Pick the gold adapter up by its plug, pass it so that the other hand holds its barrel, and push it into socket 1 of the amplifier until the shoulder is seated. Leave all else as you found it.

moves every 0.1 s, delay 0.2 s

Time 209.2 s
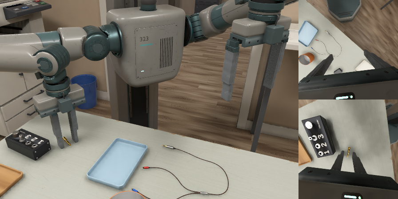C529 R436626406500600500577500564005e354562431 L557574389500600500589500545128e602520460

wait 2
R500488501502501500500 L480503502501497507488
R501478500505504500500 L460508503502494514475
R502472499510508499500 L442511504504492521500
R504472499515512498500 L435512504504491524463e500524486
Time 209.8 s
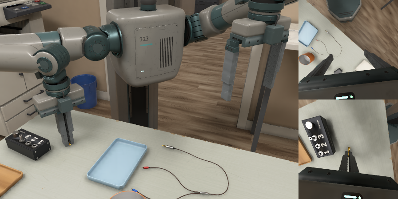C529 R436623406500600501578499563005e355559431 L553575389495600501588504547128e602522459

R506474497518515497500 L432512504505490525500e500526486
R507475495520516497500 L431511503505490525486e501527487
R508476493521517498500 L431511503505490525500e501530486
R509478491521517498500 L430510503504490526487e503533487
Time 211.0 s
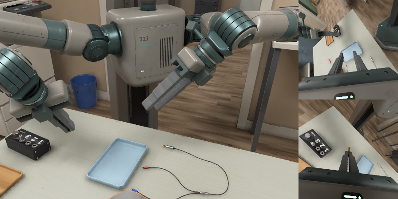C529 R443604396522580556595469506005e371534420 L490586390425567501546550574029e602551447

R513488481521516497500 L433507499505490526500e484554486
R514489480521517498500 L435507499504490526500e480554486
R514490480520517498500 L440507498504491525500e478553488
R514491481519516498500 L448507498503491522500
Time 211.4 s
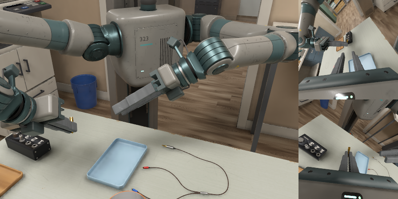C529 R447601390536565567593468482005e377534413 L469588390411545495523555581029e598566443

R510493486514512498500 L464504499502494515500
L480501500501496509500
hold
hold
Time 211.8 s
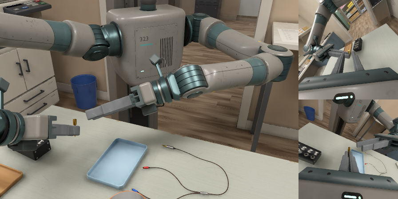C529 R450599385546553571589471464005e381536408 L457590389405528490508555583029e593577440

hold
hold
hold
hold
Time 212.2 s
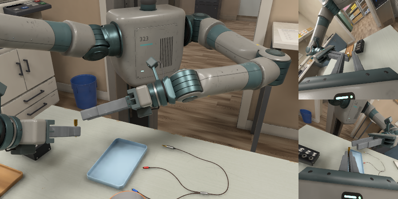C529 R451599384548551571588471462005e381536408 L455590389404526489505555584029e593578440

L501499502
L501498503
hold
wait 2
L492501500
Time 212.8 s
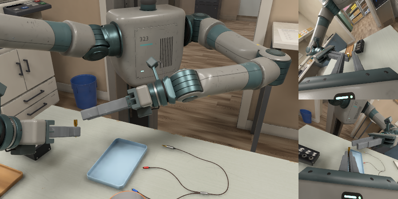C529 R451599384548551571588471462005e381536408 L455590389404526489505555584029e593577440

L485504498500500499500
L480505497
L481505497
L485503499
L489502500500500500500
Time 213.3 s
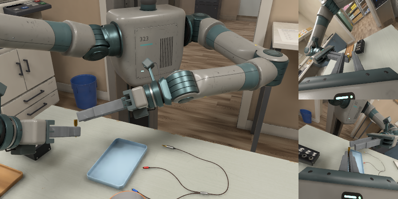C529 R450599384548551571588471462005e381536408 L450592388404527489506554584029e588578439

L493501501
L496500501
hold
L500499501500500500471
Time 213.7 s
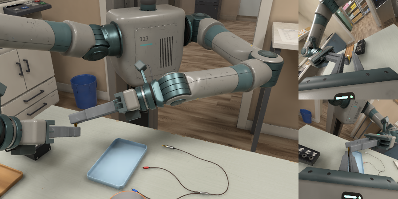C529 R451599384548551571588471462005e381536408 L448592388404527489506554584029e586578438

hold
hold
hold
hold
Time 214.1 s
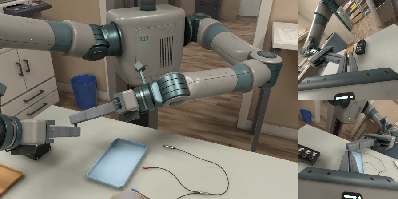C529 R451599384548551571588471462005e381536408 L447592388404527489506554584007e586578438

hold
R500499502500500500519
hold
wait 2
R494495495 L494499502503499501500
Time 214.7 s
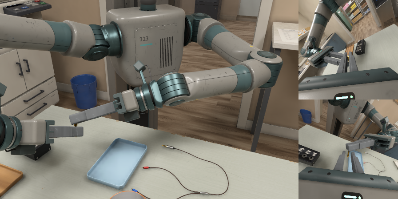C529 R450599384548551571588471462024e381536408 L447593388404527489506554584007e585578438

R482489484499502500500 L482499503508497502500
R467486474497504500500 L469499505515496503500
R453488471495508499500 L458500506520494503500
R443494473494510499500 L452503506523493504500
R438499477493512499500 L450505507524493504500
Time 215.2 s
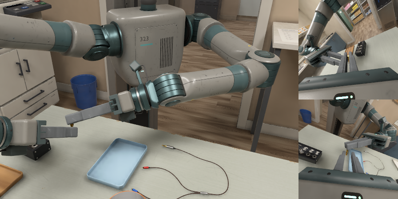C529 R442596378550553568586470460024e379537409 L440593388404526490502543590007e580576436

R438504482493512500500 L451509506525493504500
R440507486493511500500 L452513506525493504500
R452507490495509500500 L457517506523493504500
R469505495 L465520505518494503500
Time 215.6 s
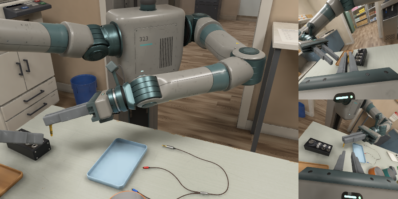C529 R426596371558556559581466452024e370544416 L426595390404525490495521598007e566574433

L476518504512496502500
L487512503
hold
hold
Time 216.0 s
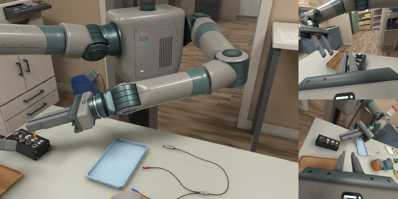C529 R416598369562558553578464448024e367547418 L415601391404524489489501599007e558576433

hold
hold
hold
hold
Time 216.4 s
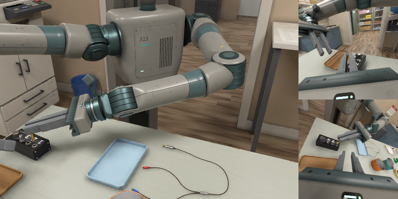C529 R415598369562558553578464448024e367547418 L415602391404525489488500599007e557577433

R501498502
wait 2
R501498502499500500500 L501502501
L501505501501500500500
L501507501
L501507501
L500507501
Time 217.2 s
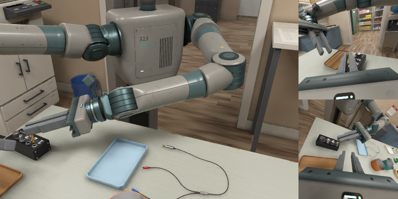C529 R416598369562558553578464449024e366547418 L415603391404525489489500599007e557578433

L500508502
L500510502
L501511502
L501512501
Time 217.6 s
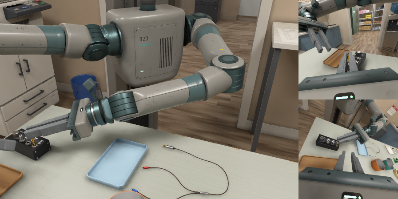C529 R416598369562559553578464449024e366547418 L415607391404525489489499599007e557580433

L501513501
L501514501
L500514501
L501514502
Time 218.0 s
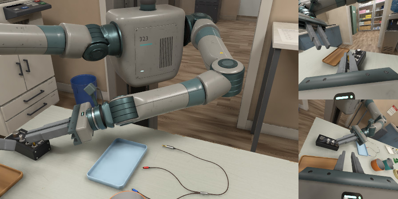C529 R416598369562559553578464449024e366547418 L415610391403524489488500599007e557584433

L500514501
L501511501
hold
hold
